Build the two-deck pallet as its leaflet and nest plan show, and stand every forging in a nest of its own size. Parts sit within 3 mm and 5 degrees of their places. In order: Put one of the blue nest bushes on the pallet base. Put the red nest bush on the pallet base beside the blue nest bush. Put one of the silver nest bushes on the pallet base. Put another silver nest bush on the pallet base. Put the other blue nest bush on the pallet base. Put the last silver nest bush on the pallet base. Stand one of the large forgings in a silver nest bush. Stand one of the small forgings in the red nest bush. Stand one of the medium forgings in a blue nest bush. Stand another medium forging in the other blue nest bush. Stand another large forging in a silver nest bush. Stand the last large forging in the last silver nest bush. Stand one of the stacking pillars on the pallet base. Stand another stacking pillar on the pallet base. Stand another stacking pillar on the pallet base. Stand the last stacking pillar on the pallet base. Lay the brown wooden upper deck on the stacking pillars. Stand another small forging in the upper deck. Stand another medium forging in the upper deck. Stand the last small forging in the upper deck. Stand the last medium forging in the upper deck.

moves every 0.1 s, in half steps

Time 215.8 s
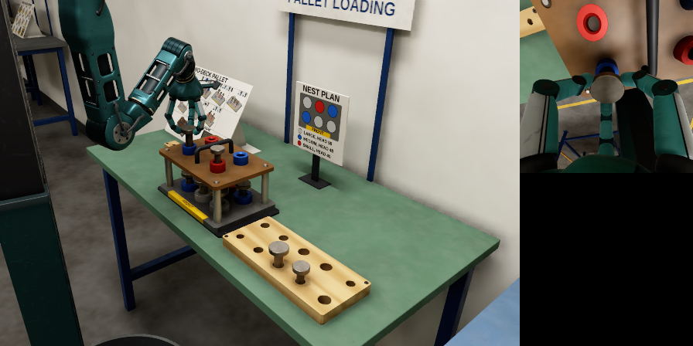C526 R447618557500600500491500400041t500472652i526515652m476514652e413595495

R500510500i472482484
R500504500i472482484
Ri472482484
Ri472482484
Ri472482484
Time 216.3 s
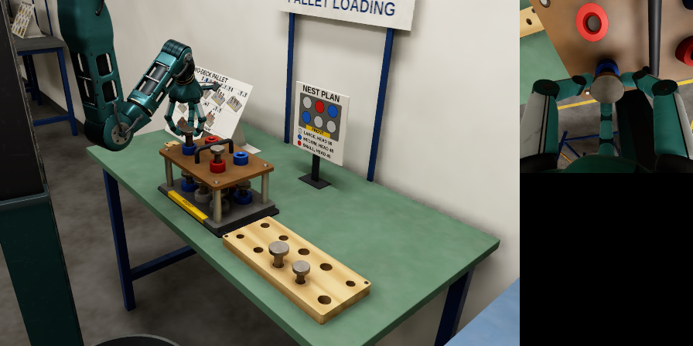C526 R447618557500600500491500400041t500472652i526515652m476514652e412595494

R500502500t500518493i478486489m521488490
Rt500506498i492495497m508496497
R500500500t500499500i501500500m499500500
Rt500499500
R500498500t500499500i501501500m499501500
R500488500t500498500i501501500m499501500
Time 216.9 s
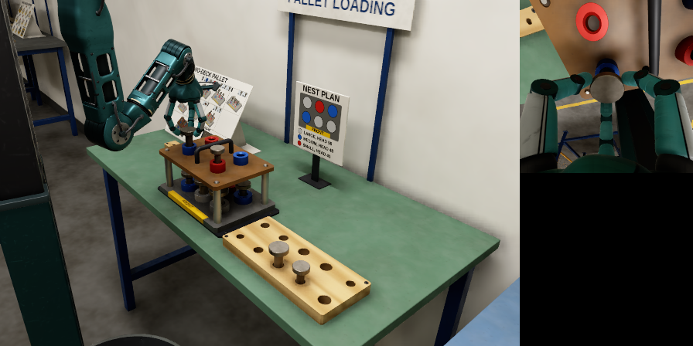C526 R447618557500600500491500400046t500469652i528516652m473515652e412595494

R500476500t500495500i504502500m495503500
R501454497500502500500t500495500
R507440490i502501500
R526450464500508500500
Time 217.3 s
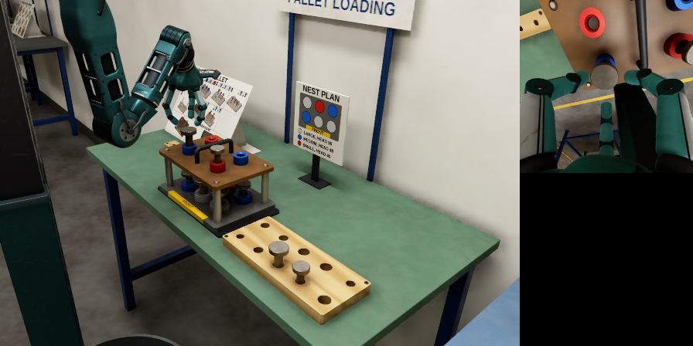C526 R448608555500600500489500401055t500464652i531518652m469518652e415595499

R546474436500512500500
R557498418500514500500
R559512412498516501500
R558518413498516501500
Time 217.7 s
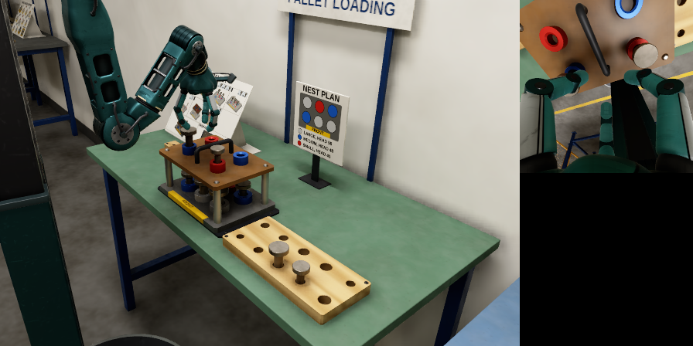C526 R461608538499600501478501402056t500464652i531518652m469518652e416595496

R558522413497516499500
R558524415497516499500
R559524417499516498500
R561524416499516498500
